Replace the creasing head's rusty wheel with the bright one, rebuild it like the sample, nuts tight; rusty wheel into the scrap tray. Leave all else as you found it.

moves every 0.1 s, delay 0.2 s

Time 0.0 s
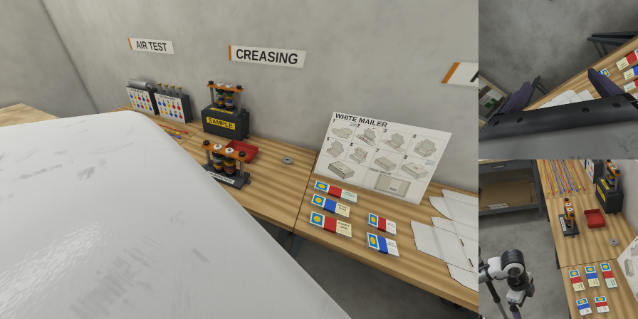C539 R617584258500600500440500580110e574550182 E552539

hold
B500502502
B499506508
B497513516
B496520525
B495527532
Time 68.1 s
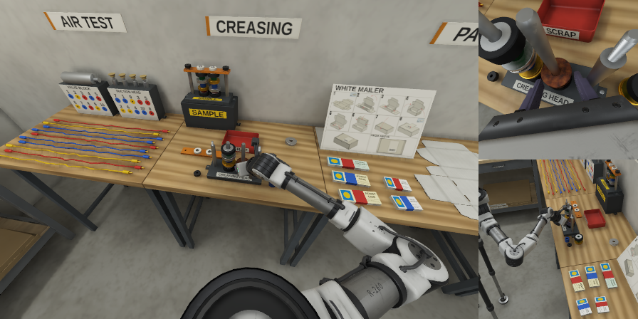C545 R507640382477571567595500532059e584604279 E508545

hold
R500500500
R500500500500500500460
R500500500500500500460
R500500500500500500460
hold
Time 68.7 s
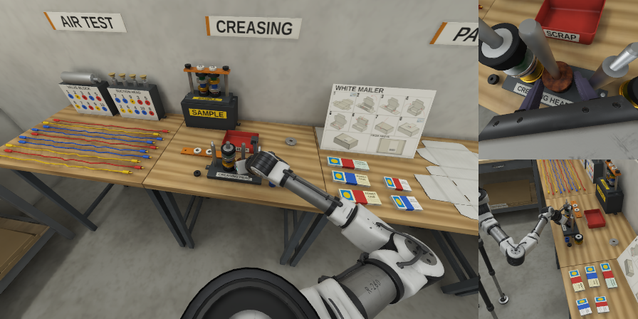C545 R507640383478571567595500531059e583604280 E508545

R500500500500500500490
R500500500500500500490
R500500500500500500490
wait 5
R500489500
R500478500
R500466500
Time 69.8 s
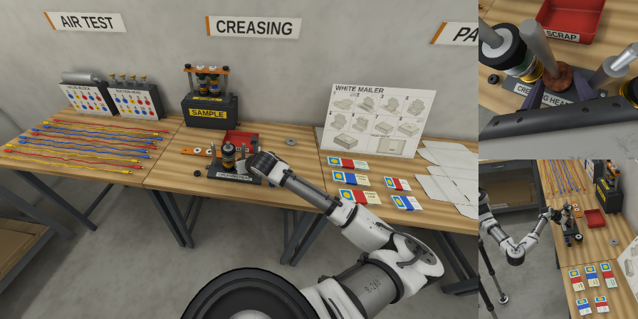C545 R507640383478571567595500531056e583603280 E508545

R500461500
R500457500
R500457500
R500458500
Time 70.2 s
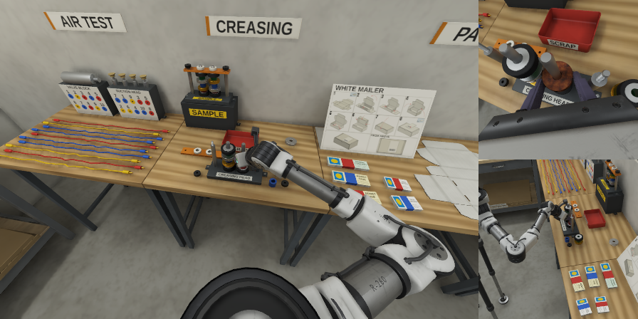C545 R507626383478571567595500531056e585594282 E508545

R500460501500500500500
R499468507499501500500
R498479517498503499500
R496497532496504499500
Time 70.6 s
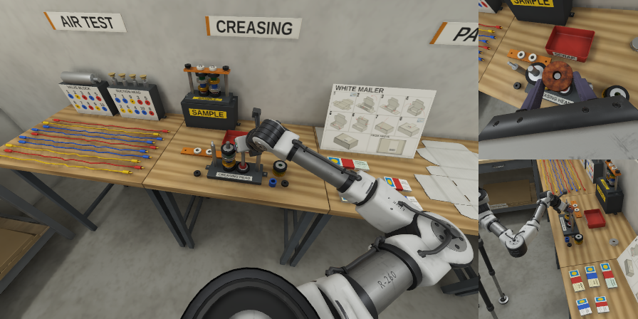C545 R506609384478571567595500531056e584584285 E508545

R495512545495506498500
R496524551492508498500
R497529551491510497500
R500532550490511498500
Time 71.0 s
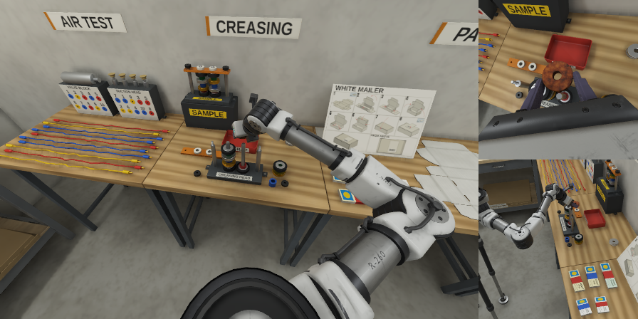C545 R505610398484576563597500525056e576581300 E508545

R501534549491511498500
R502535548491511498500
R501533545492509498500
R501526536494507499500
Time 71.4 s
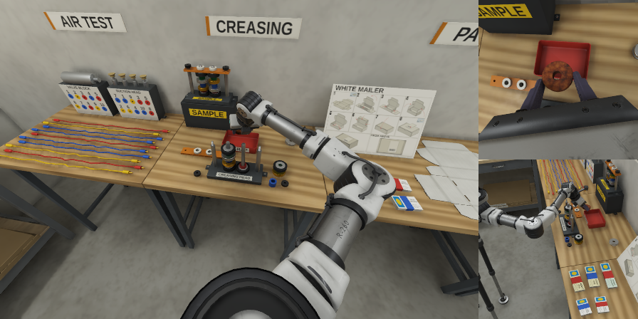C545 R505623418494585553599501510056e561583317 E508545

R501519525496505500500
R502510513498503500500
hold
R501500501
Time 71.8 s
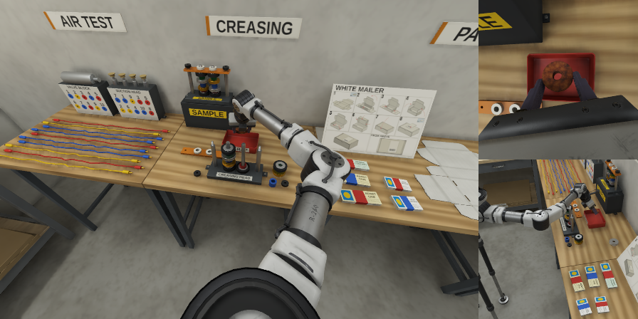C545 R505633431499589545600501501056e549585326 E508545

hold
hold
hold
hold
R499506500e500499500
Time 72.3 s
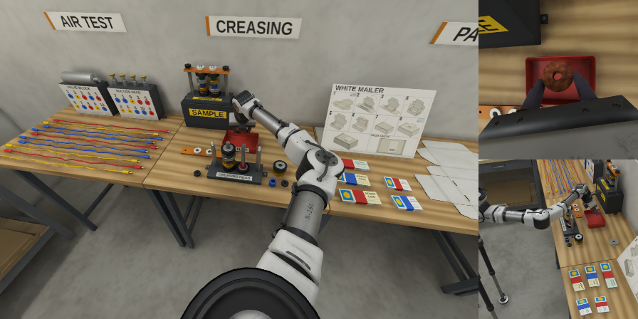C545 R505633432499589545600500501056e549585326 E508545

R497514501
R497522501
R499526501
R500525500
R500520500
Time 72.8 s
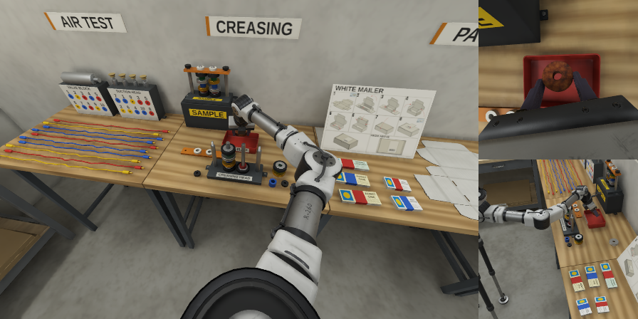C545 R505640432500589545600500501056e548589326 E508545

R500512500
R500507500500500500510
hold
hold
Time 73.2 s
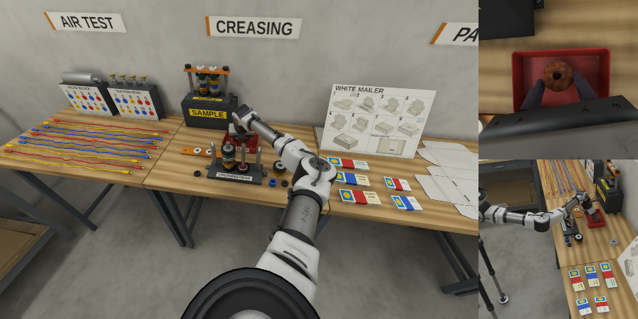C545 R505648432500589545600500501056e547592326 E508545

hold
hold
hold
hold
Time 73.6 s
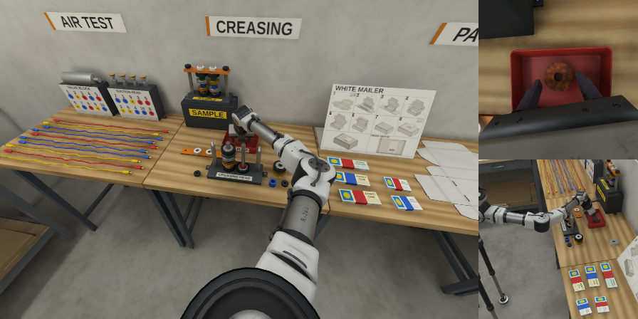C545 R505648432500589545600500501066e547592326 E508545

hold
R500490499
R501479500
R505470500501501500500e505482500
R513470500502501500500
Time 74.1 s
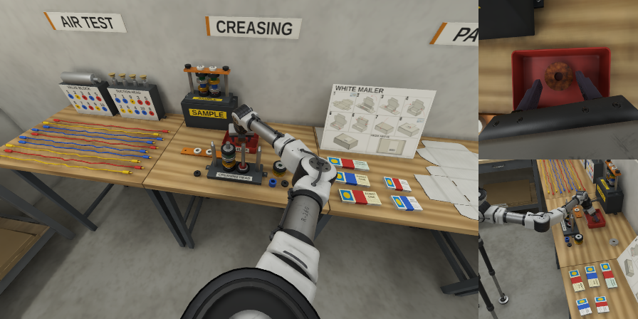C545 R505644432500589545600500501066e548591326 E508545

R530478501503502500500
R545489502504502500500
R554499502506503500500
R556503501507504500500e528505478
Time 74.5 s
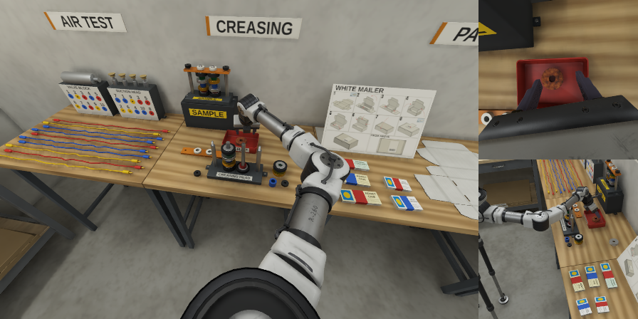C545 R516635432501587549600500498066e554586322 E508545

R556507501509505500500
R556509502510506499500
R556512502510506499500
R556511502509505499500
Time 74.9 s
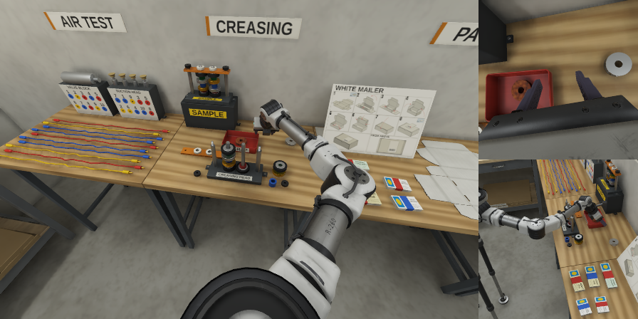C545 R539637433505581559600500491066e565590313 E508545

R555512501508504499500
R553511502507504499500e512510482
R542509501506504499500e508508489
R529505501504503499500e505505492
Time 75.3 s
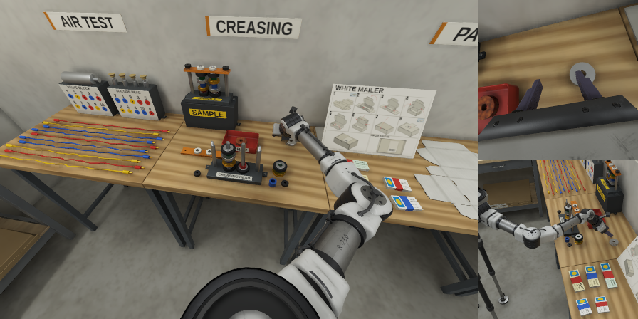C545 R561642433510573567599500485066e571596305 E508545

R513503501502501500500e502503496
R506501500
hold
hold
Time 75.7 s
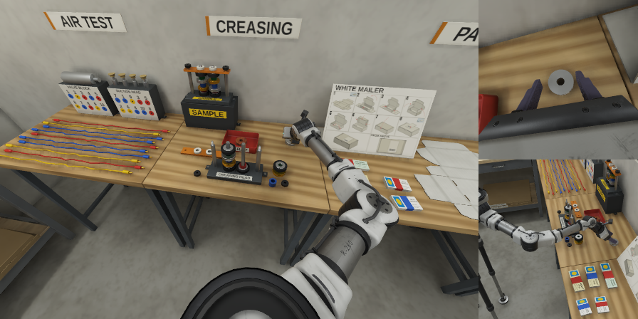C545 R569643433512571569599500483066e572597303 E508545

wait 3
R500507500
R500514499501500500500
R500518499
R500516500
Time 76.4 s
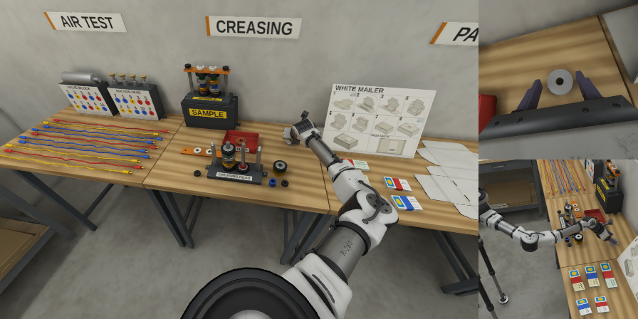C545 R569646433512571570599500483066e572599302 E508545

R500513500
R500508500
hold
R500503500500500500503
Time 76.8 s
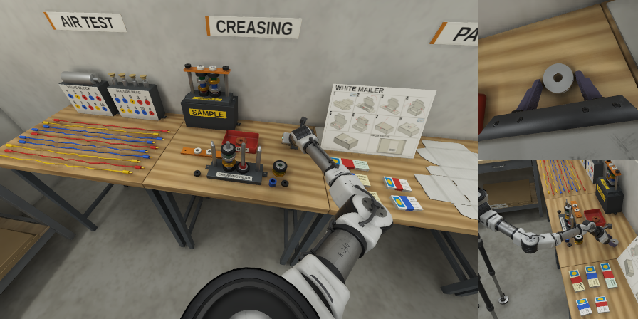C545 R569651433512570570599500483066e572601302 E508545

R500503500499500500503
R500502500499500500460
R500502500499500501460
R501502500500500501460
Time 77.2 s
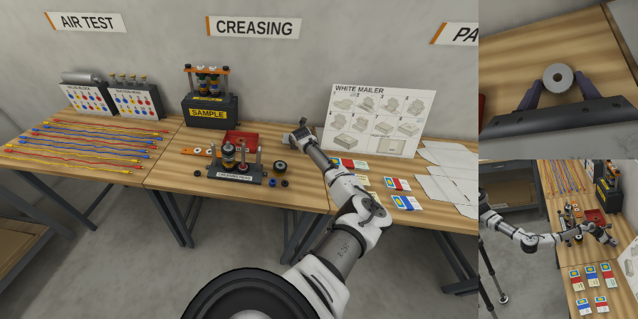C545 R569651433513570570599499483064e571601303 E508545

R500502500500500500490
R500502500500500500490
R500502500500500501490
hold
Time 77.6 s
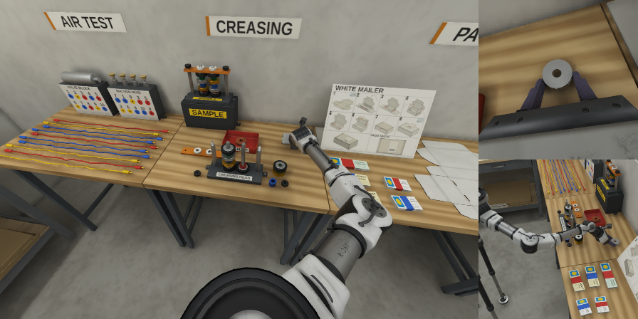C545 R569651433513570570599499483056e572601302 E508545

hold
hold
hold
R500500500500500500500
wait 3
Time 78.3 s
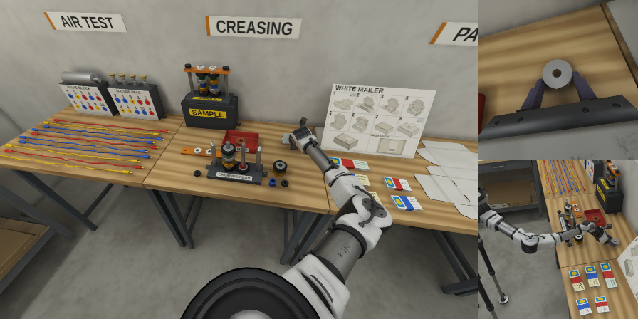C545 R569651433513570570599499483056e572601302 E508545

R500500500500500500510
R500500500500500500506
hold
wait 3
R500501501
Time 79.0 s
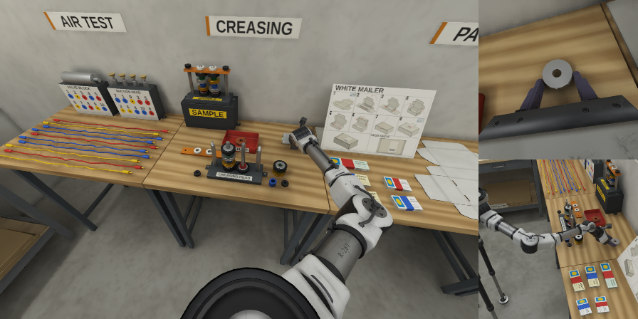C545 R569651433513570570599499483062e572601302 E508545

R501502503
R501502505
R501502506
R501502506500500501460
R500502503500500501460
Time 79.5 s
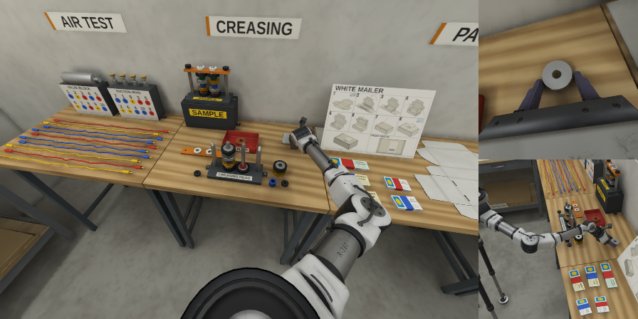C545 R569651434513570570599499483062e571601304 E508545

R500502502500500500460
hold
R500502501500500500490
R500502501500500500490
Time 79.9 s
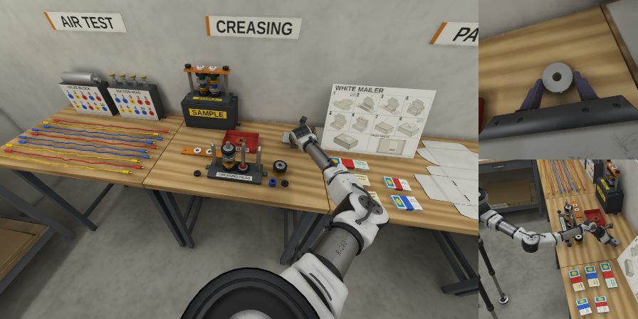C545 R570651435513570570598500483056e570601304 E508545

R500502501500500500490
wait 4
R500492500
R498482499500499500500
R491469492500497500500
R480464483500495500500
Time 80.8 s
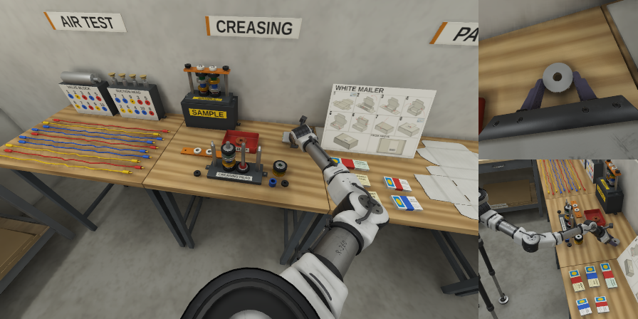C545 R569648434512570570599500483056e571600303 E508545

R472464476500493500500
R467466472500492500500
R464467470500491500500e516486479
R463467469500491500500e514485481
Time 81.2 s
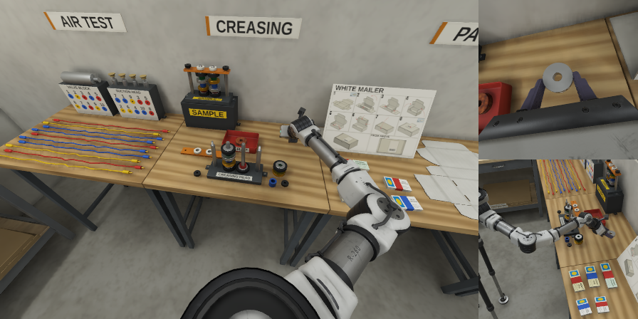C545 R559635426506571571600500491056e577595297 E508545

R464467470500491500500e512485483
R464467470500491501500e510483486
R464467470500490501500
R463467469500490500500
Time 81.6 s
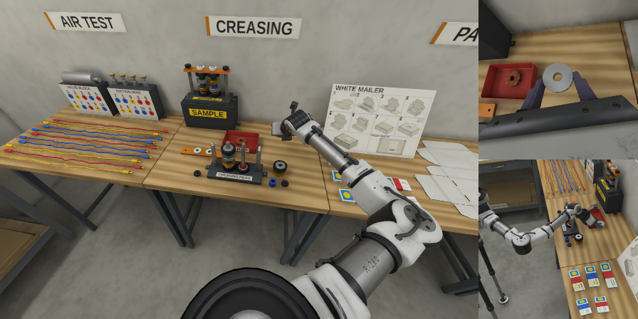C545 R544621414497570571600500504056e582588290 E508545

R463468469500488500500
R462471469500486500500
R461477467500488500500
R459485465500491500500
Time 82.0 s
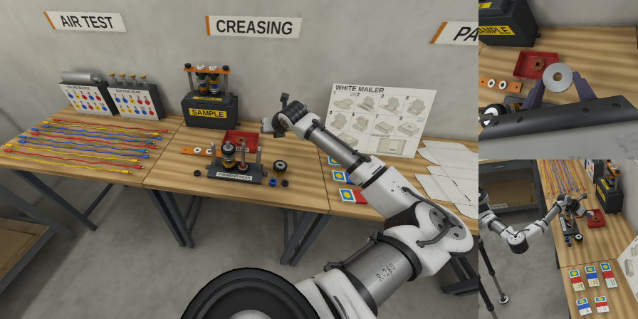C545 R529609402486571569598500520056e584583286 E508545

R457495465500493500500
R460504467500494500500
R468508474500495501500e500502499
R479507482500496501500
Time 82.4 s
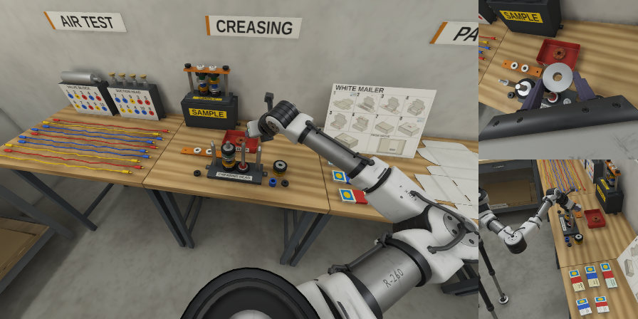C545 R512606389479571568595499531056e585581284 E508545

R489504491
hold
R499500499500499500500
hold
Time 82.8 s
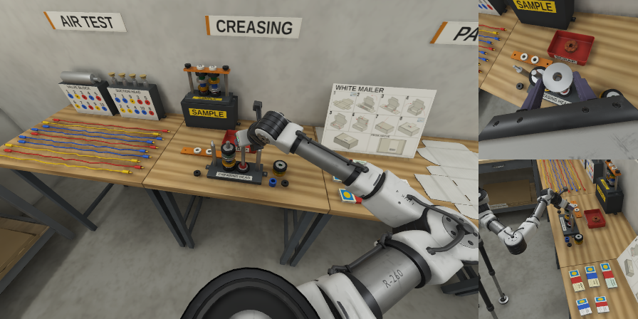C545 R506608384476571567594500534056e585582284 E508545

hold
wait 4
R499499500
hold
hold
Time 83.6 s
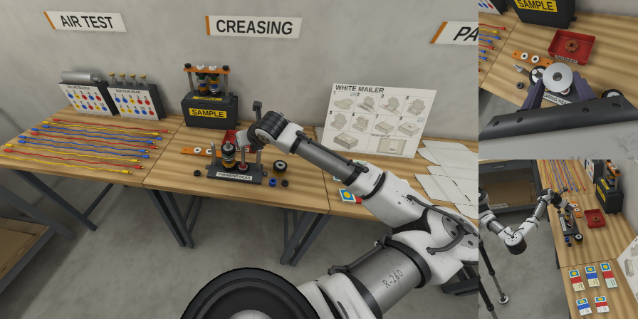C545 R506608384476571566594500535056e585582284 E508545

hold
R500500499501501500500
R500502499501502500500
R500504499500503501500
R500505499
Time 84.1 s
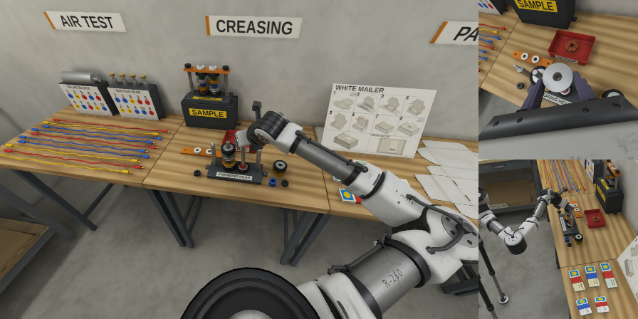C545 R506608384476570567594500534056e585582284 E508545

R500505499
R500505500
R500504500
hold
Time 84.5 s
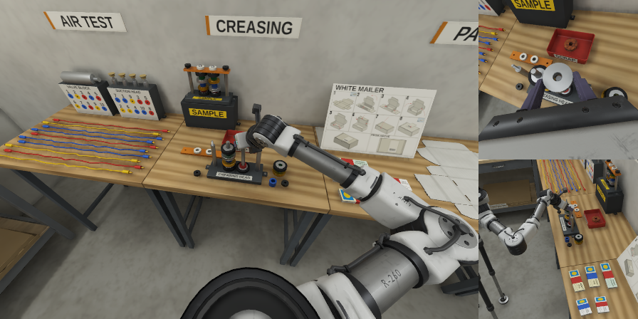C545 R506611384477570567595500532056e585584284 E508545

hold
hold
R500507500
R500516500
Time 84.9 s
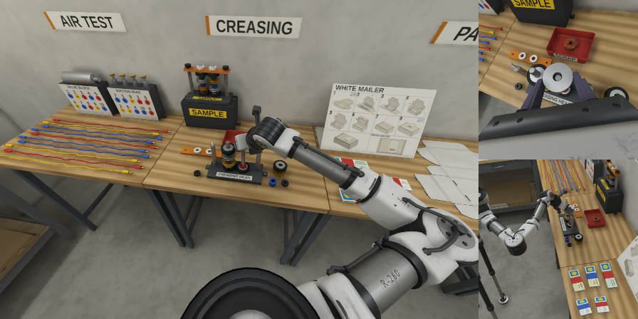C545 R506612384477570567595500532056e585584284 E508545

R500524500
R500528500
R500530500
R500530500
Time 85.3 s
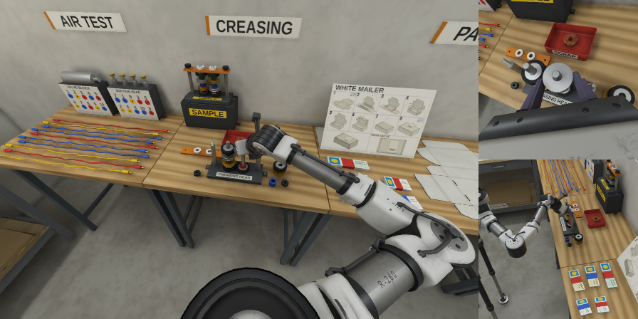C545 R506620384477571567595500532056e585590283 E508545

R500530501
R500529501
R500525501
R500520501
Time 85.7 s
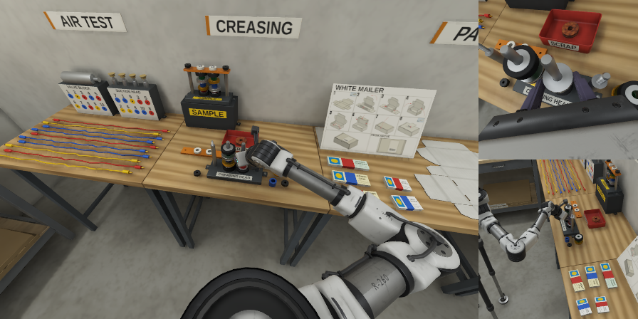C545 R506633384477570567595500532056e584597282 E508545

R500512501
R500506501500500500510
R500502501500500500504
hold
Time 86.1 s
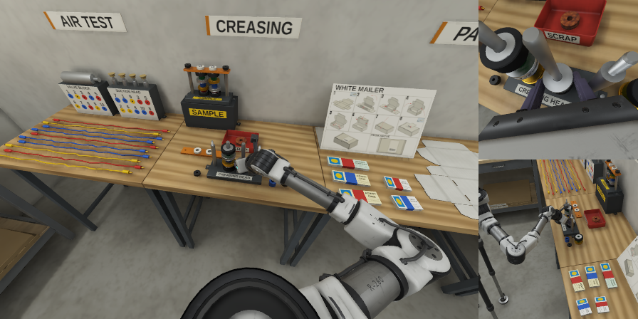C545 R506639384477571567595500532056e584600281 E508545

hold
hold
hold
hold
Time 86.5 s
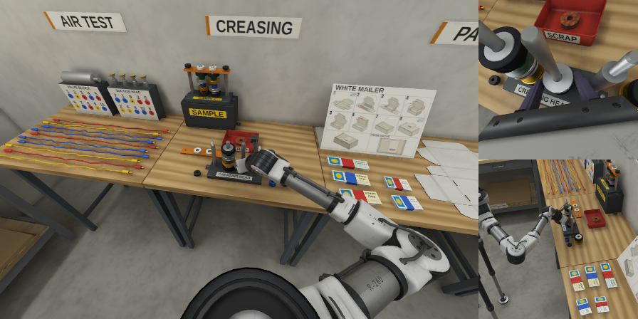C545 R506639384477571567595500532060e584600281 E508545

hold
R503499491
R507498481
R511497473
R515497471500500500477
R526500476500502500500
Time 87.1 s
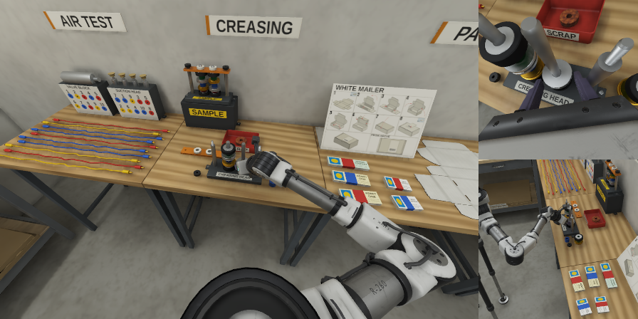C545 R508638379477571567595500532060e586600275 E508545

R539503484500505500500
R548506488500507500500
R550507490500507500500
R542505492500505500500
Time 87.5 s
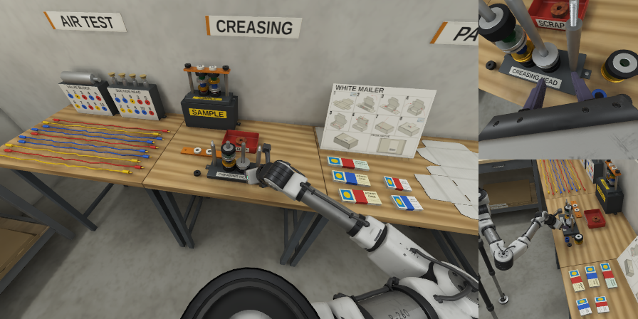C545 R520639370480570568596500527037e590598258 E508545

R530503495500503500500
R515502497500502500500
hold
hold
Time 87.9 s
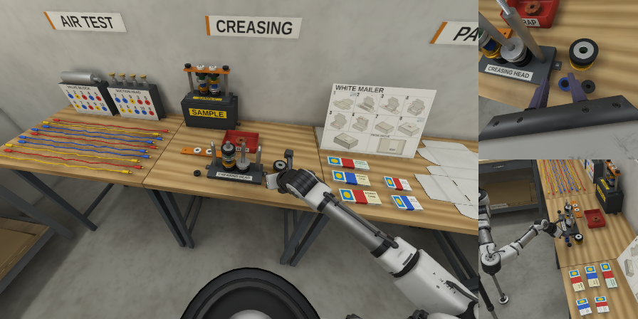C545 R536641367485570570598500521037e591596248 E508545

R500500500
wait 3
R501506500499500500500
R501512500e498508500
R501516500e497512499
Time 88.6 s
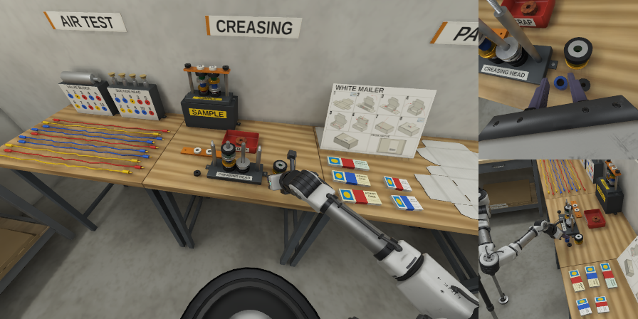C545 R536641367485570569598500521037e591597248 E508545

R501516500e497511499
R500516500e498509499
R500513500e498508499
R500508500e499505499
